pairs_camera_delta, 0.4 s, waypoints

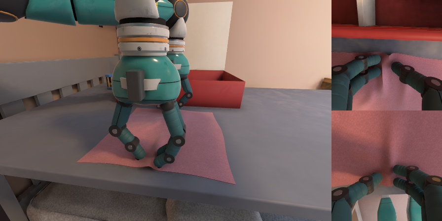R -26 68 233, 0 93 37, 99 6 -14, 16, tips 0 -16 143, 12 18 145, -12 18 145. L 17 -10 425, 0 93 37, 99 6 -14, 16, tips 0 16 143, 12 -18 145, -12 -17 145. Base. Head 8 22. Camera 965, 0 -93 -37

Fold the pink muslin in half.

R: position x=-3 y=+3 z=+1 rotation rx=-0.4 ry=+0.0 rz=+0.0 grip=-16 thumb thumb_x=+0 thumb_y=+6 thumb_z=+0 index index_x=+0 index_y=-7 index_z=+0 middle middle_x=+0 middle_y=-7 middle_z=+0 | L: position x=+4 y=+3 z=+0 rotation rx=-0.2 ry=+0.1 rz=-0.2 grip=-16 thumb thumb_x=+0 thumb_y=-14 thumb_z=-3 index index_x=+0 index_y=+13 index_z=-2 middle middle_x=+0 middle_y=+13 middle_z=-2 | base forward=+1 left=+0 turn_left=+0.0 | head pan=+0.4 tilt=-0.1
